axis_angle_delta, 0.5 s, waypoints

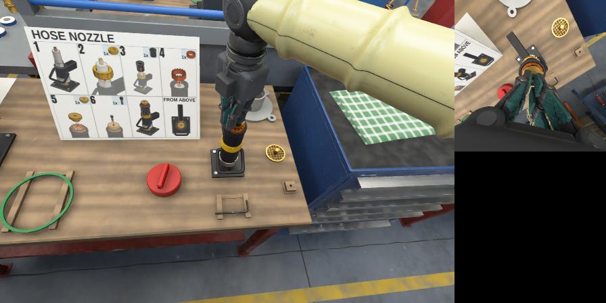R 710 -418 230, 1 -1 -100, -89 -46 0, 8. Camera 402 -285 599, 50 -22 -84, -24 -96 11

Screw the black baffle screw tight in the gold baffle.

position: 1.4 -0.3 0.0; rotation: 0.00 -0.01 -1.00 62.4; gripper: 0.0
